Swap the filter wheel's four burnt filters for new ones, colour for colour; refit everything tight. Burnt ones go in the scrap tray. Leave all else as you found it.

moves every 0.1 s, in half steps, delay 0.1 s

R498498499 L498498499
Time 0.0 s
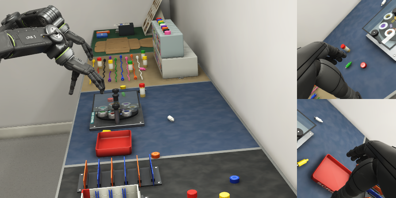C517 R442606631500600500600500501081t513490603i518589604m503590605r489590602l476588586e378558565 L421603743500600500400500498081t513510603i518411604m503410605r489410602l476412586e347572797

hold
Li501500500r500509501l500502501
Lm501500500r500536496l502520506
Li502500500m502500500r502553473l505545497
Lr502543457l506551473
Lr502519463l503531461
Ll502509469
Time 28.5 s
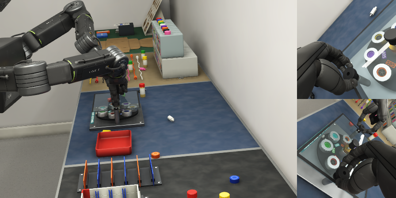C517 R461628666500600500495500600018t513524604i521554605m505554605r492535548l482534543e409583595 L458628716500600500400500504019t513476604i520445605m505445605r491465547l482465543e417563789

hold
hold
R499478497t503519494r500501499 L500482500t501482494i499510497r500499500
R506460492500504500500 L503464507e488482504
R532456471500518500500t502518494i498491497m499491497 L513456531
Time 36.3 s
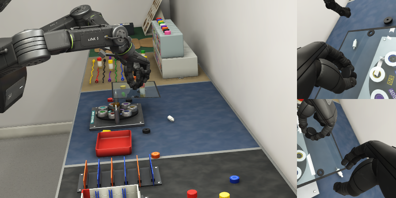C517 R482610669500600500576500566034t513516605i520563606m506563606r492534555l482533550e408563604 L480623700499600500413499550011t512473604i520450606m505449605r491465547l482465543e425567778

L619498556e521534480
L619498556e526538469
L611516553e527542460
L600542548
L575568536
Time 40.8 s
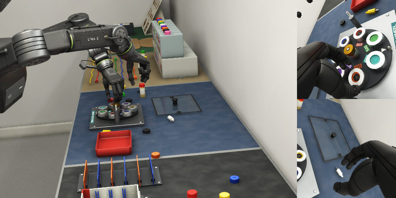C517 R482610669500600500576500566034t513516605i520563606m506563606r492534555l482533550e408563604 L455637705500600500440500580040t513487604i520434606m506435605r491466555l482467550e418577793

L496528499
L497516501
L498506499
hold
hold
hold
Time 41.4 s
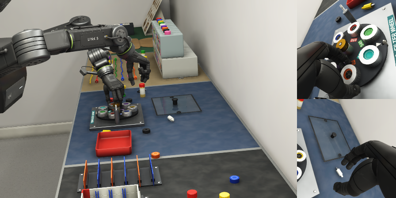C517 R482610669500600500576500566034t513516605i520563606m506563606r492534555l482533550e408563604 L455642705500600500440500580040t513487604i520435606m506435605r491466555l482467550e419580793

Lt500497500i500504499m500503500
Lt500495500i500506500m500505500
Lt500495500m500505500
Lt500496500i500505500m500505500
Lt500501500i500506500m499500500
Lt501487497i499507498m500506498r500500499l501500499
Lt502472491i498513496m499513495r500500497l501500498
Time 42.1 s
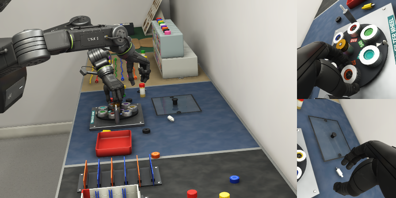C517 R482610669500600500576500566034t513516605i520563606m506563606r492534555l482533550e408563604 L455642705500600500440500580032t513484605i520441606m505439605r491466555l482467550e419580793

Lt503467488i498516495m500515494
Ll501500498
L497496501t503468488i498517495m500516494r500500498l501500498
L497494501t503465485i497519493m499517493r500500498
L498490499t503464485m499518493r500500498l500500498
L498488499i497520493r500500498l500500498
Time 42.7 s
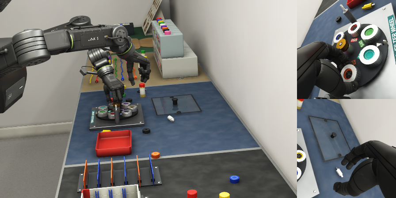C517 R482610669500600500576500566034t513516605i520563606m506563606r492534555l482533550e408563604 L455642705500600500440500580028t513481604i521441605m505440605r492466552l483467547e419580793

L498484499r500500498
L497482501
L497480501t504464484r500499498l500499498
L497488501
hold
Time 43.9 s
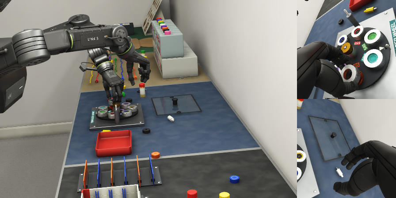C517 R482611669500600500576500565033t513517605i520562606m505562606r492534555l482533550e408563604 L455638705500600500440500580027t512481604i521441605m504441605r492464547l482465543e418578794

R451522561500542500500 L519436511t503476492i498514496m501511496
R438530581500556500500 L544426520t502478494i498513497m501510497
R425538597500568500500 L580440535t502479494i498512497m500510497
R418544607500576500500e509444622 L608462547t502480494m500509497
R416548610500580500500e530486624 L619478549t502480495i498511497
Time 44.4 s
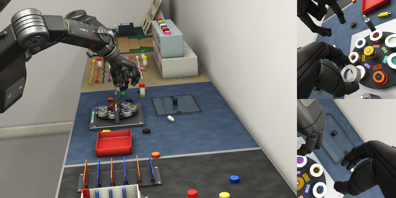C517 R470617685499600500595501531031t513518605i520561606m505562606r492534555l482533550e407551616 L465625709500600500440500580029t513482604i520441605m505441605r492464546l482465542e417573794

R420554608501578498500e536514628 L610486545500500500500t501481495
R437568583501560498500e535530613 L586490534
R457582553501540498500e535548584 L561494524
R476578525503520499500e536562539 L533496512
R490564508e535566509 L512498503t502481495i498510497m500508497
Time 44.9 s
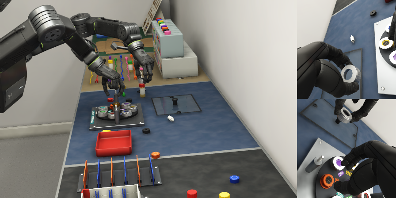C517 R456632705500600499599500485031t513518605i520561606m505562606r492534555l482533550e414552642 L486622718499600500440500580029t513482604i520441605m505441605r492464546l482465542e421576790

R496546499
R497532498
R496518499 Lm500508498
R498508499
hold
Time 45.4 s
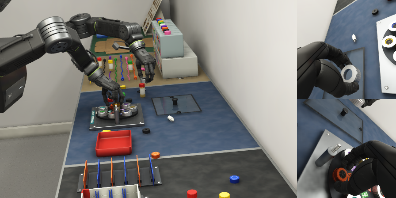C517 R455641705500600500598500483031t513518605i520561606m505562605r492534555l482533550e418561643 L487622719500600500440500580029t513482604i520441605m505440605r492464546l482465542e421577790

Rm501499500
hold
hold
hold
L499498497
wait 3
Rt500503500i500496500m500498500
Rt500505500i500494500m500495500
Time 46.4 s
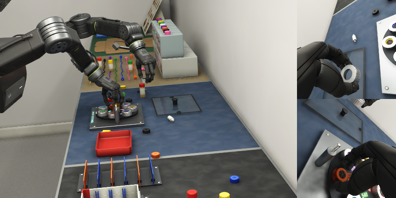C517 R455641705501600500598499483030t513518605i520561606m505561605r492534555l482533550e418561643 L487622718500600500440500580029t513482604i520441605m505440605r492464546l482465542e421577789

Rt500505500i500494500
Rt500505500i500496500m500495500
Rt500500499m500495500 L498498499
Rt500503499i500497499m500500499
Rt501509498i499494498m500500499r500500499l500500499
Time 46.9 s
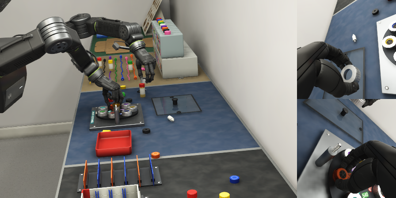C517 R455641705501600500599499483021t513522605i520555606m505556605r492534555l482533550e419562643 L487622718500600500440500580029t513482604i520441605m505440605r492464546l482465542e421577789

Rt501515497i499493498m500498499r500500497l500500498
Rt502516496i499492498m500496499l501500498
R498496499t501510497i499493498m500497499l501500498
R498490499t501509498r500500498l501500498
R498474499r500500498l500500498
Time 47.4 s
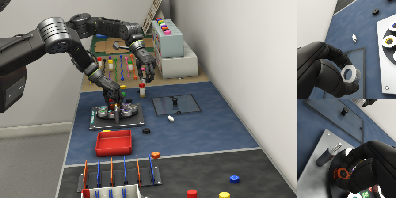C517 R455641705500600500599500483018t512524604i520554606m505556605r492534553l482533548e419562643 L487622718500600500440500580029t513482604i520441605m505440605r492464546l482465542e421577789

R498454496r500500498l500500498
R497426486
R499410470t502510497r500500498l500500498
R502422429500498500500e470458427
R506446391t502511497r499501498l500501498e466468397
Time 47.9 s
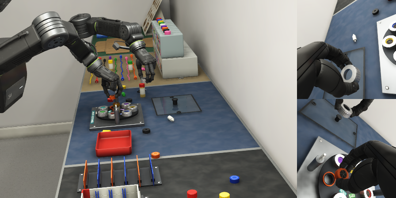C517 R456630703500600500599500483019t512523605i520554605m505556604r492534550l482533545e416556638 L488622718500600500440500580029t513482604i520441605m505440605r492464546l482465542e421577789

R508472363500496500500t502513496i499492497m500496499e462484378
R508488353t502514496i498491497e456500372
R506498352499496502500r500501499l500501499e451512373
R508500353e443520377
R508500353497496501500r500501499e436524384
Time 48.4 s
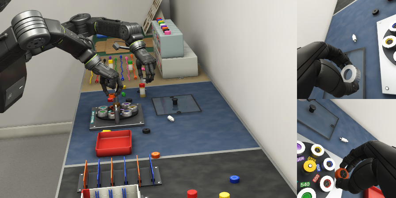C517 R458623674500600501599500486018t512524604i520554605m505556605r491535548l482534543e406552611 L488623718500600500440500580029t513482604i520441605m505440605r492464546l482465542e421577789

R508500353e429528391
R506502355500496500500e426544395
R506510359e429562401
R503534384500498500500e447566425
R502558415e469564450
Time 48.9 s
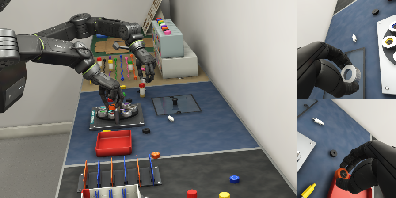C517 R460623642500600501599500489018t512524604i520554605m505555605r491536547l482535543e390561586 L487622718500600500440500580029t513482604i520441605m505440605r492464546l482465542e421577789

R501564455e491560470
R500556483
R499534497t502511497i499492498m500497499
R497514501t502509497i499493498m500498499
Rt502509498 Lt501482496i499510498m500509497
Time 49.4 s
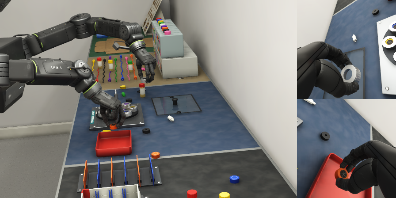C517 R460635630500600501599500489018t513524604i520554605m505556605r491536547l482535543e386572578 L488622718500600500440500580029t513482604i520441605m505440605r492464546l482465542e421577789

hold
hold
R499516502
R499532502
R499542502
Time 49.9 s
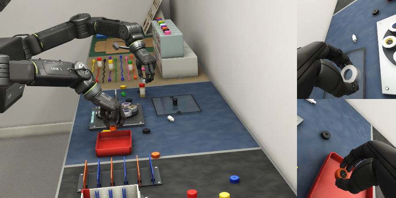C517 R460636630500600500599500489019t513523604i520554605m505556604r491536547l482535543e387573578 L487622718500600500440500580029t512482604i521441605m505440605r492464546l482465542e421577789

R497538501
R497532501
R497524501
R497516501
hold
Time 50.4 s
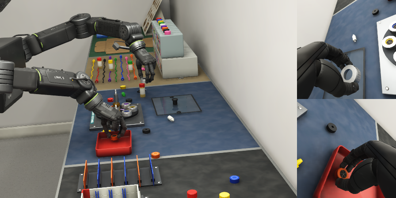C517 R460645630500600500599500489019t513523604i520554605m505556604r491536547l482535543e389577578 L487622718500600500440500580029t512482604i521441605m505440605r492464546l482465542e421577789

hold
hold
R500498500500498500500t501507498i499494498m500499500
R500498500500496500500t500502500i500498500 Lt503481495
Rt500499500i500501500m500501500
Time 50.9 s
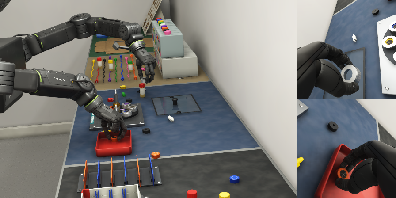C517 R460646630500600501599500490019t513523604i520554605m505556605r491536547l482535543e389577578 L487622718500600500440500580029t512482604i521441605m505440605r492464546l482465542e421577789

R497496501500496500500t500499500i500501500m500501500
R497480501t500498500i500502500m500502500
R498458499t500498500i500503500m500503500e493476503
R502432494t500496500i500504500m500504500
R511416483t500497500i500504500m500502500r500498502l500499501
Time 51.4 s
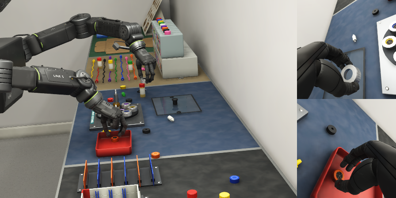C517 R461641630500600501600500492025t513520605i520558606m505559605r491536547l482535543e388576578 L488622718500600500440500580029t513482604i521441605m505441605r492464546l482465542e421577789

R535422456m500501500r500498505l500498505
R559440427500498500500r500499504l500499503
R578466406m500501501r500500503l500500502
R585486396r500500502l501499502
R587496392498498499500l501499503e529510515
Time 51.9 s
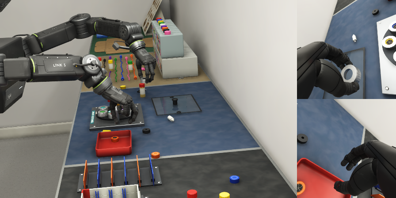C517 R472628616499600501600501493030t513518605i520561606m505561605r492534552l481534546e385572578 L487622718500600500440500580029t513482604i521441605m505441605r492464546l482465542e421577789

R585502396r500500502e539512521
R575514406r500500502e545522523
R561528423l500500501e543528522
R538540451r500500502l500500501
R517542478r500500501
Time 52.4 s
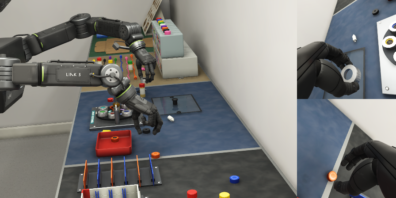C517 R489631595499600501600501494031t513518605i520561606m505561606r492534555l482532549e392576581 L488622718500600500440500580029t513482604i521441605m505441605r492464546l482465542e421577789

R503530495
R497514501
hold
hold
hold
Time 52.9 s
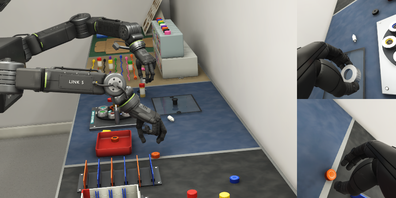C517 R491636593500600500600500494031t513518605i520561606m505561606r492534555l482532550e394579582 L487622718500600500440500580029t513482604i521441605m505441605r492464546l482465542e421576789

hold
hold
R498498503
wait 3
R507516504t500498500i500502500m500501500
R513534506
R514546507
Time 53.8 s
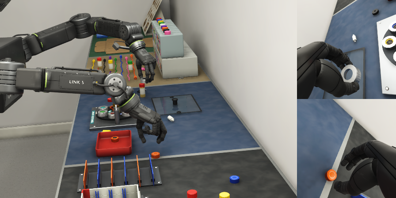C517 R491637594500600500600500494031t512517605i520561606m505561606r492534555l482532550e395579582 L487622718500600500440500580029t513482604i521441605m505441605r492464546l482465542e421576789

R508546506
R502538504
R497528501
R497516501
hold
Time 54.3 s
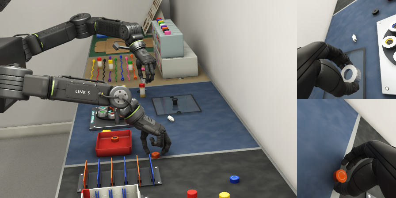C517 R493646595499600500600501493034t512516605i520563606m505562606r492534555l482532550e398584584 L487622718500600500440500580029t513482604i521441605m505441605r492464546l482465542e421576789

hold
hold
Rt500504500i500496500m500496500
Rt500506500i500494500m500494500
Ri500494500m500494500
Rt500505500i500494500m500494500
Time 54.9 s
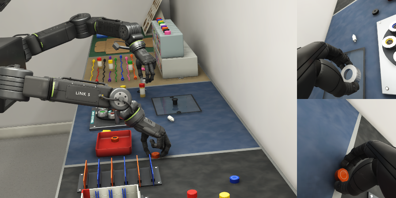C517 R493647595500600500600500494027t512519605i520559606m505559606r492534555l482532550e398584584 L487622718500600500440500580029t513482604i521441605m505441605r492464546l482465542e421576789

Rt500505500
Rt500504499i500498499m500497498
Rt501510497i499496498m500495497r500500498l500501498
Rt501515495i499494498m500493496l501500498
R497498501t501514496r500500497l501500498
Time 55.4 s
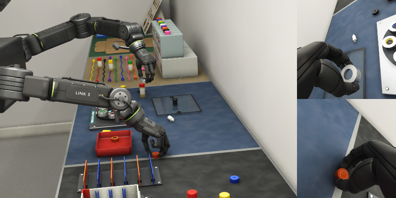C517 R493647595500600500600500494019t513523605i520554605m505555605r492534555l482533549e398584584 L487622718500600500440500580029t513482604i521441605m505441605r492464546l482465542e421576789

R497496501t501512497m500493498l501500498
R497490501t500509498i499496499r500500498
R497474501r500500498l500500498e502486504
R496454502r500500498l500500498
R497428505500498500500i500496499m499494498r500500498
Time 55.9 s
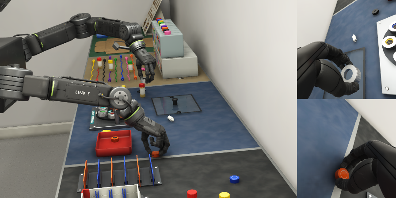C517 R493646595500600500600500493019t513523604i519554605m506555605r492534551l483533546e398583584 L488622718500600500440500580029t513482604i521441605m505441605r492464546l482465542e421576789

R493410514
R483408544500492500500r500501498l500501498
R471422579500488500500e487458501
R462450610500484500500e494464506
R455476627500480500500t500512497i499496499m500493498r500501499l500501499e499470509
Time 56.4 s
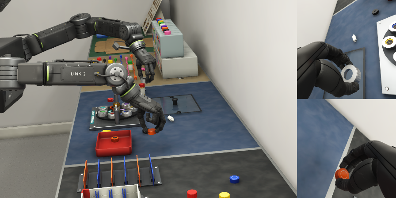C517 R491628601500600500600500498019t513523604i520553605m505555605r492534548l482534544e395575583 L487622718500600500440500580029t513482604i521441605m505441605r492464546l482465542e421576789

R453494635500480500500t500514496i499495499m500492497e505476513
R451498636502480501500e512480518
R451500636502480501500t501514496r499501499e520482523
R451500636502478501500i499494498e526482530
R451500636502478501500e530480537
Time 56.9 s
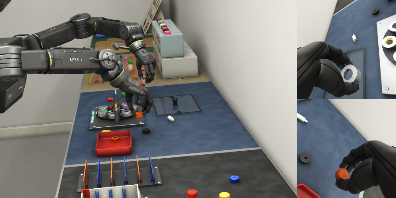C517 R481625631500600500599500512018t512524604i520553605m505555606r492535547l482535543e395569586 L488622718500600500440500580029t513482604i521441605m505441605r492464546l482465542e421577789

R451500636502478501500e534482542
R450500635502478501500e539482550
R451500633500480500500e540482556
R451500633500480500500e542484562
R453500635500480500500e544486571 Lt501481495i497510497m500508497
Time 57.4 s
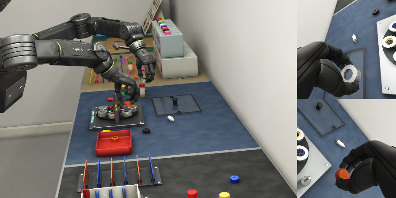C517 R471625661500600500596500529018t512523604i520553605m505555605r491536547l482535543e403564596 L488622718500600500440500580029t513482604i521441605m505441605r492464546l482465542e421577789

R453498635502478501500e543488575
R452500632502480501500e540490580
R453506630503480499500e539496585
R453518623503480499500e538504586
R464542596503484499500
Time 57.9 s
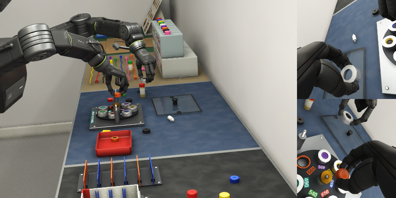C517 R460626692500600499590500543018t512523604i520553605m505555605r491536547l482535543e412561614 L487622718500600500440500580029t513482604i519441605m505440605r492464546l482465542e421577789

R476562561502490501500
R488566528
R494556508
R496540499t500510497i500497499m500494497
R496528499
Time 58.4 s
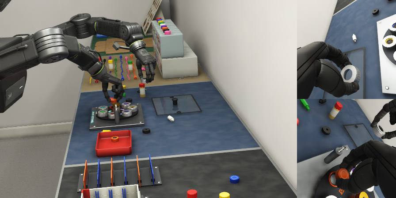C517 R456638706499600500587501550018t512523604i520553605m505555605r491536547l482535543e419567624 L488623718500600500440500580029t513482604i519441605m505440605r492464546l482465542e421576789

R497516498m500494498
hold
hold
R498500499
hold
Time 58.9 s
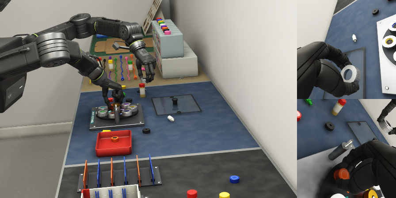C517 R455641706499600500587500550018t512523604i520553605m505555605r491536547l482535543e419570625 L487622718500600500440500580029t513482604i519441605m505440605r492464546l482465542e421576789

Rt500508498i499498499m500495498
R498500499500498500500t500503500i500499500m500498500
Rt500499500i500501500m500501500 Lt500481495i499510498
R498500499500496500500t500499500i500502500m500502500
R498500499500496500500t500499500i500502500m500503500
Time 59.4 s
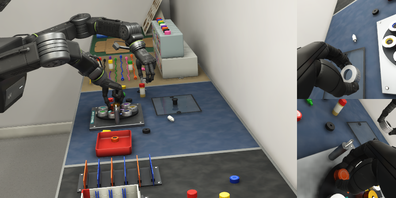C517 R455641706499600500586500551021t512521605i520554605m505555605r491536547l482535543e419570624 L487622718500600500440500580029t512482604i519441605m505440605r492464546l482465542e421576789

R498498499500496500500t500498500i500503500m500503500
R498494499t500497500i500504500m500503500 L495498497
R498478499501498498500m500503500e494484501 L481500492
R498460492501498498500i500503500r500498502l501498502 L464502485
R506444466500494500500r500498505l500498504 L439502476
